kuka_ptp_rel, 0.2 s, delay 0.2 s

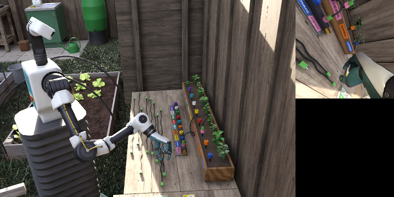R joints -2 38 104 -7 -84 26, 381 -538 96, -25 -47 -84, 87 -48 1, 10, tips 15 29 124, 15 65 125, 6 44 74, -10 40 66, -21 39 59. Torso joints 420. Base. Camera -248 -1540 1066, 43 77 -47, 86 -51 -6

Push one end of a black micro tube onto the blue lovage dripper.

PTP_REL {A1 -0.34, A2 -0.13, A3 -0.96, A4 -0.24, A5 1.20, A6 0.35}
GRIP(10.2)
